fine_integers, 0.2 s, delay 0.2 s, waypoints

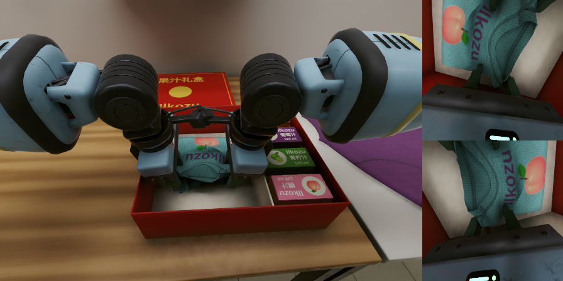R 479 -58 23, 15 14 -98, 99 0 16, 43. L 481 55 24, 16 -15 -98, -99 -1 -16, 42. Base. Head -3 43. Camera 229 -4 347, 73 -4 -68, -5 -100 0
47853,-5798,2270,21839,22160,3221,4342,48067,5537,2426,-22032,22053,-3362,4242,0,0,0,-492,7500

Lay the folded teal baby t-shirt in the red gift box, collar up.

47699,-5784,2322,21839,22172,3197,4735,47871,5561,2247,-22070,22081,-3275,4718,8,-36,-1,-405,7496
